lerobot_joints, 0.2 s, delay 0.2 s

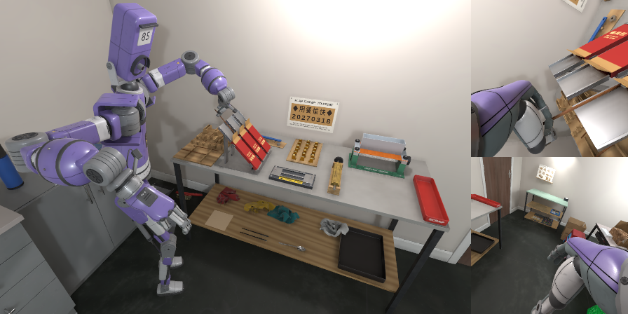R joints 95 136 -78 105 103 -56 14, 176 -617 371, 17 19 -97, 76 -65 1, 88, tips 15 -5 124, 24 98 126, 6 98 125, -10 40 66. L joints 124 24 -125 96 89 -110 107, 427 224 303, -48 34 -81, -56 -83 -2, 0, tips 18 -38 106, 19 -52 108, 7 -45 63, -11 -42 56. Torso joints 520. Base. Camera 254 -1124 881, 17 83 -54, 98 -20 -1
{"right_j1.pos": 94.6, "right_j2.pos": 136.0, "right_j3.pos": -78.1, "right_j4.pos": 105.4, "right_j5.pos": 103.0, "right_j6.pos": -55.6, "right_j7.pos": 14.2, "right_grip.pos": 92, "right_thumb_x.pos": 15.1, "right_thumb_y.pos": -4.7, "right_thumb_z.pos": 124.3, "right_index_x.pos": 23.8, "right_index_y.pos": 98.0, "right_index_z.pos": 125.6, "right_middle_x.pos": 6.2, "right_middle_y.pos": 98.4, "right_middle_z.pos": 125.3, "right_ring_x.pos": -10.0, "right_ring_y.pos": 39.9, "right_ring_z.pos": 65.6, "left_j1.pos": 123.5, "left_j2.pos": 23.6, "left_j3.pos": -124.9, "left_j4.pos": 95.7, "left_j5.pos": 89.0, "left_j6.pos": -110.2, "left_j7.pos": 106.8, "left_grip.pos": 0, "left_thumb_x.pos": 17.8, "left_thumb_y.pos": -38.1, "left_thumb_z.pos": 106.0, "left_index_x.pos": 19.0, "left_index_y.pos": -52.2, "left_index_z.pos": 108.0, "left_middle_x.pos": 6.7, "left_middle_y.pos": -44.9, "left_middle_z.pos": 62.6, "left_ring_x.pos": -10.7, "left_ring_y.pos": -42.4, "left_ring_z.pos": 56.0, "t1.pos": 520.2, "forward.pos": 0.0, "left.pos": 0.0, "turn_left.pos": 0.0}

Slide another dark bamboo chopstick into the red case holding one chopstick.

{"right_j1.pos": 94.6, "right_j2.pos": 135.9, "right_j3.pos": -78.2, "right_j4.pos": 105.2, "right_j5.pos": 103.0, "right_j6.pos": -55.6, "right_j7.pos": 14.2, "right_grip.pos": 92, "right_thumb_x.pos": 15.2, "right_thumb_y.pos": -4.9, "right_thumb_z.pos": 124.3, "right_index_x.pos": 23.7, "right_index_y.pos": 98.6, "right_index_z.pos": 125.6, "right_middle_x.pos": 6.2, "right_middle_y.pos": 98.6, "right_middle_z.pos": 125.3, "right_ring_x.pos": -10.0, "right_ring_y.pos": 40.0, "right_ring_z.pos": 65.5, "left_j1.pos": 122.9, "left_j2.pos": 23.1, "left_j3.pos": -124.9, "left_j4.pos": 94.9, "left_j5.pos": 88.6, "left_j6.pos": -110.1, "left_j7.pos": 106.4, "left_grip.pos": 0, "left_thumb_x.pos": 18.7, "left_thumb_y.pos": -43.6, "left_thumb_z.pos": 103.4, "left_index_x.pos": 20.1, "left_index_y.pos": -46.6, "left_index_z.pos": 104.6, "left_middle_x.pos": 6.6, "left_middle_y.pos": -45.0, "left_middle_z.pos": 63.3, "left_ring_x.pos": -10.7, "left_ring_y.pos": -42.4, "left_ring_z.pos": 56.0, "t1.pos": 520.3, "forward.pos": 0.0, "left.pos": 0.0, "turn_left.pos": 0.0}
